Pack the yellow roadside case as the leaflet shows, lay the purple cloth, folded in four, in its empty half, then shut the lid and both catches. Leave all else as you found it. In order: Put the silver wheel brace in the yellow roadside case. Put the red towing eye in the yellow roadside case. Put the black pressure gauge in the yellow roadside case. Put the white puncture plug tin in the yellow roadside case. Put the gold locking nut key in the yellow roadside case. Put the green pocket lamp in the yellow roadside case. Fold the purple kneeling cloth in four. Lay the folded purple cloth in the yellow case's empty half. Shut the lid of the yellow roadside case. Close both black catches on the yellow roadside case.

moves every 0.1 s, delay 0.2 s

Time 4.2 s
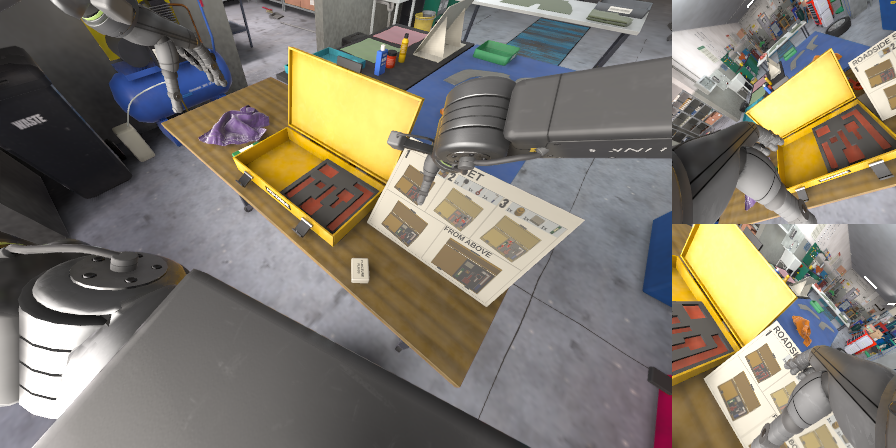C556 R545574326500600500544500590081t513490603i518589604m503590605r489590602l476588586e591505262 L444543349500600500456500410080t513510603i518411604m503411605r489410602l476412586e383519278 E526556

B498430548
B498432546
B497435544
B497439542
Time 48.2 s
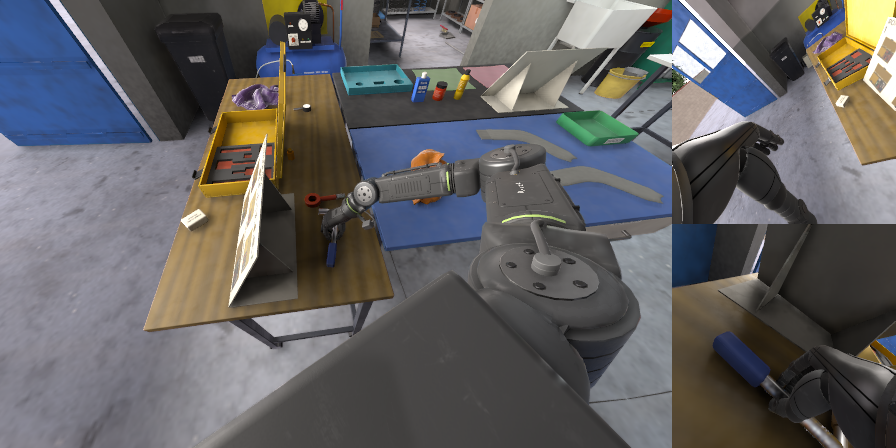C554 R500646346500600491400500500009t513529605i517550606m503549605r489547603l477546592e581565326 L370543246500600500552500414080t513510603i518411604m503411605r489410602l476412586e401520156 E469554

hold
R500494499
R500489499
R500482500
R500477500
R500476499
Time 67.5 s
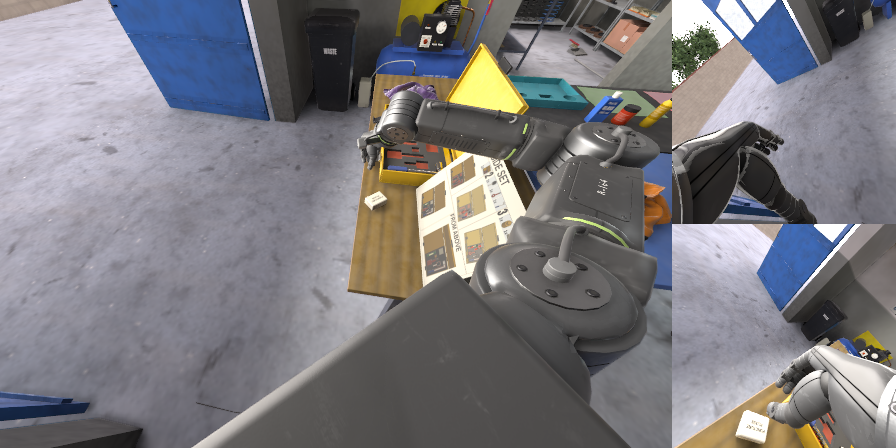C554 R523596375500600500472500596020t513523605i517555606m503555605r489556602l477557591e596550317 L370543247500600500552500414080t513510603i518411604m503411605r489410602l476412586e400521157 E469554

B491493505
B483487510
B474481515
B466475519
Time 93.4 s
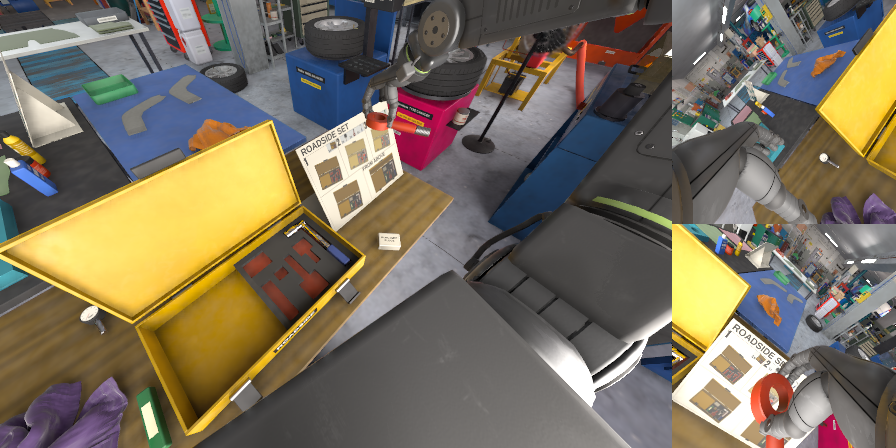C554 R526564375500600499435500576046t512506605i522564605m505566604r491536547l482535543e585496303 L370543246500600500552500414080t513510603i518411604m503411605r489410602l476412586e400521156 E469554

R501498499e526545513
R501500497500499500500t506546486i496476493e523545512
R500504492500495500500
R499511483500489500500
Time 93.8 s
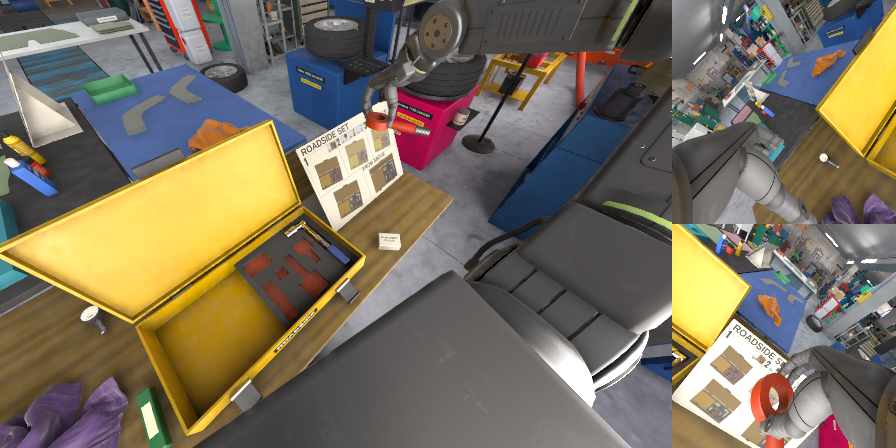C554 R526564375500600499434501576046t513506605i522564605m505566604r491536547l482535543e592507306 L370543246500600500552500414080t513510603i518411604m503411605r489410602l476412586e400521156 E469554

R498520471501481499500
R497527461501474499500
R497534454500470499500
R495537450500467500500e519550494
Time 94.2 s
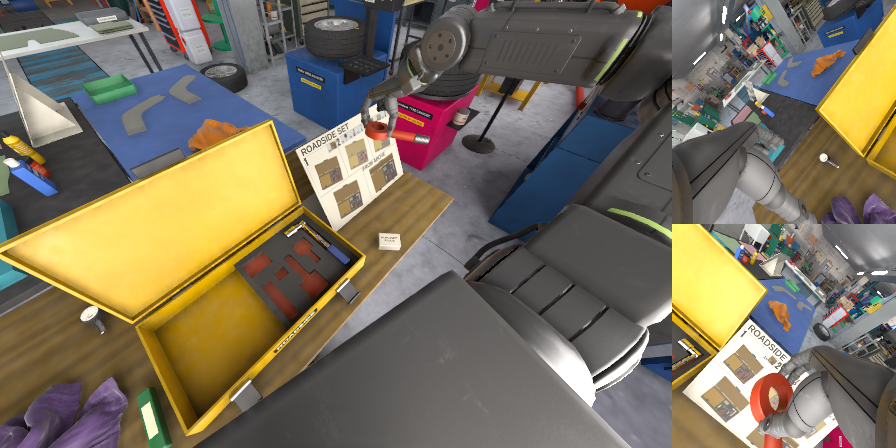C554 R525568370500600500425500566046t514506605i521564605m505566604r491536547l482535543e599519307 L370543246500600500552500414080t513510603i518411604m503411605r489410602l476412586e400521156 E469554

R494539448500465500500e513529492
R493538447500464500500
R493538447500464499500
R493537449500465499500
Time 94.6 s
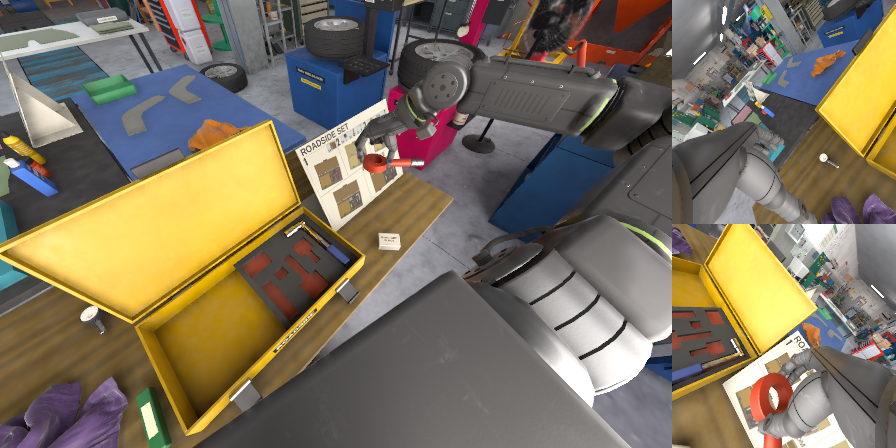C554 R523581355500600501406500535046t514506605i521564605m505565604r491536547l482535543e605534305 L370543246500600500552500414080t513510603i518411604m503411605r489410602l476412586e400521156 E469554

R492535452500465500500
R490532457500465500500
R488529462500465500500
R485526466500465500500
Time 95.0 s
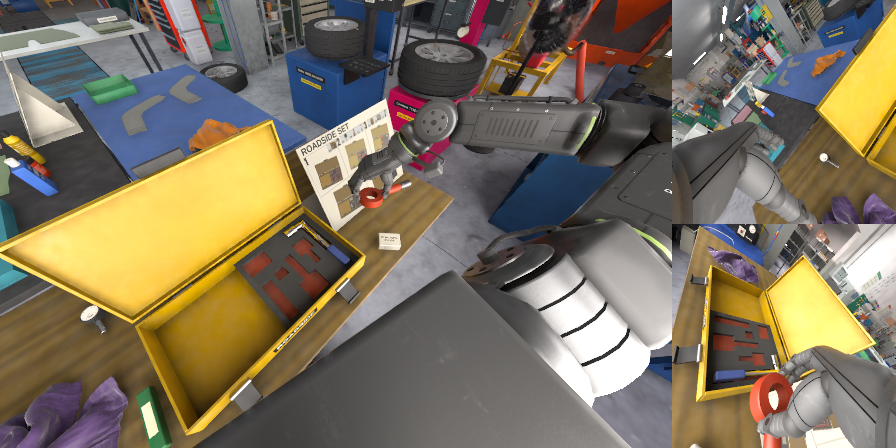C554 R521593339500600502400500496046t515506605i521564605m505565604r491536547l482535543e606536304 L370543246500600500552500414080t513510603i518411604m503411605r489410602l476412586e400521157 E469554

R483524469501465500500
R481522472501465501500t503546486m500481493e477562516
R479520475501465501500e471554518
R478518477500465501500e466544521
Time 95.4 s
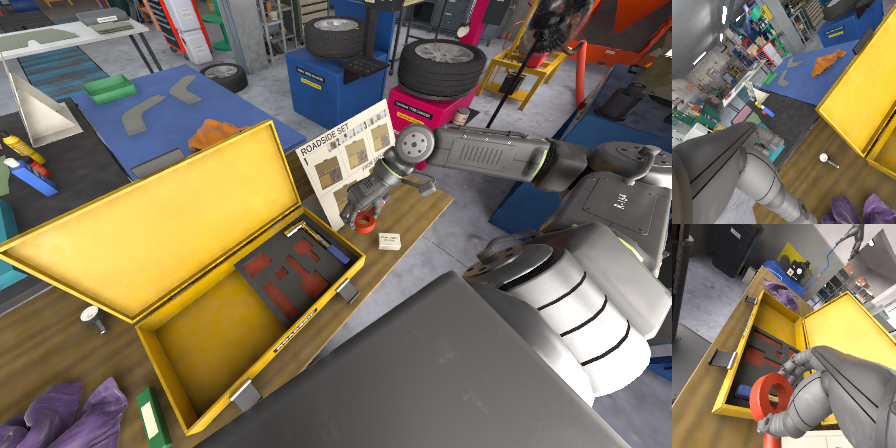C554 R515602328499600502410500457046t515506605i521564605m505565604r491536547l482535543e604553308 L370543246500600500552500414080t513510603i518411604m503411605r489410602l476412586e400521157 E469554

R476518478500465500500e463535523
R476517479501465500500e461526524
R475517480501465500500e460514526
R475516480501465501500e459503528
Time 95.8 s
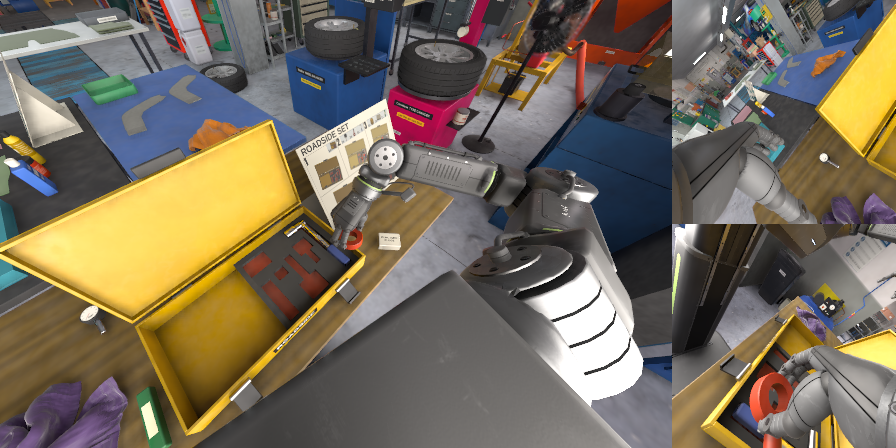C554 R508609321497600501433499426046t514506605i521564605m505565604r491536547l482535543e594569314 L370543246500600500552500414080t513510603i518411604m503411605r489410602l476412586e400521157 E469554

R476516481501465501500e458492530
R477516481501465501500t502546486e456486530
R477516481501466501500e453485528
R477516481501466501500e449485525
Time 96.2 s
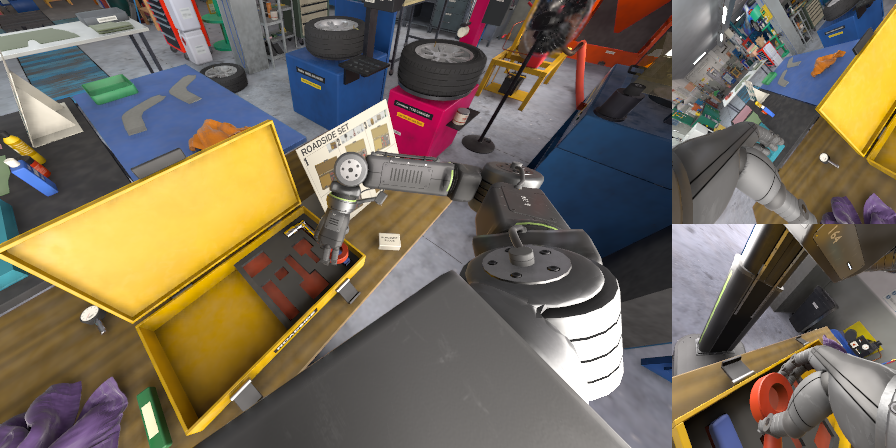C554 R500616315496600500467499405046t514506605i521564605m505565604r491536547l482535543e580572323 L370543246500600500552500414080t513510603i518411604m503411605r489410602l476412586e400521156 E469554

R477516481501466501500e447485522
R479518482501468501500e448486518
R483521485501474501500e454491512
R488523489501481501500e464495507
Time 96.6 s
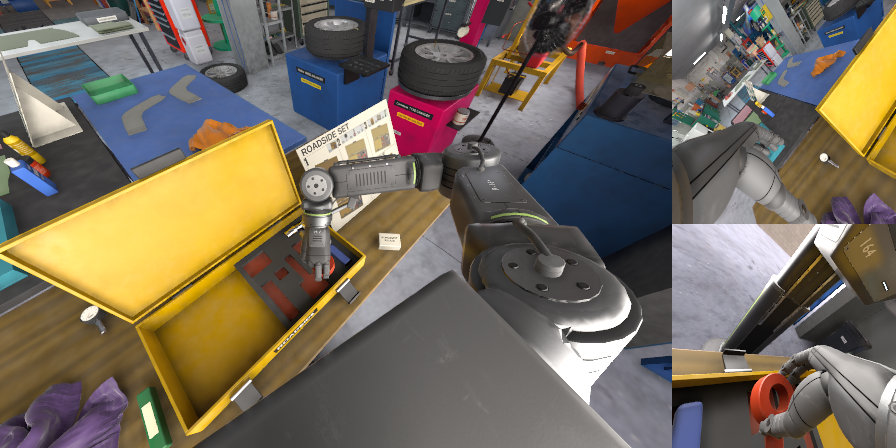C554 R492622309495600498506499400046t512506605i521564605m505566604r491536547l482535543e565568332 L370543246500600500552500414080t513510603i518411604m503411605r489410602l476412586e401521156 E469554

R494524494501489501500e475496504
R498521497e484495503
R500513499e492496502
hold
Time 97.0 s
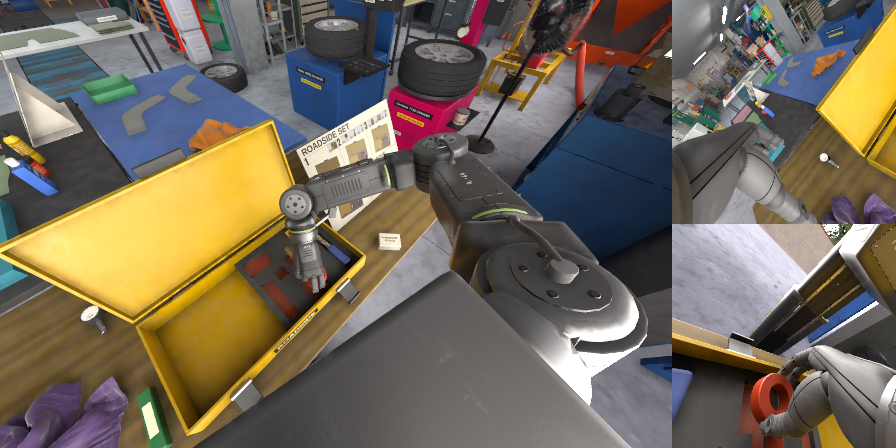C554 R488630305495600498526499404046t512506605i521564605m505566604r491536547l482535543e552565335 L370544246500600500552500414080t513510603i518411604m503411605r489410602l476412586e401521156 E469554

hold
Rt505546486i496475493
hold
hold
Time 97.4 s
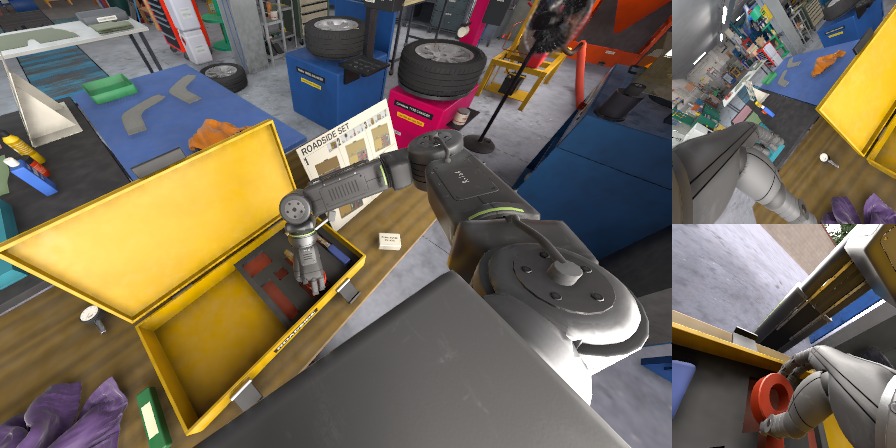C554 R488632305495600498527499404046t512506605i521564605m505566604r491536547l482535543e549564336 L370543246500600500552500414080t513510603i518411604m503411605r489410602l476412586e401521156 E469554

R500501498500500500500
R498503496499501499500e492500500
R498506496e490498501
R499508497e491497501
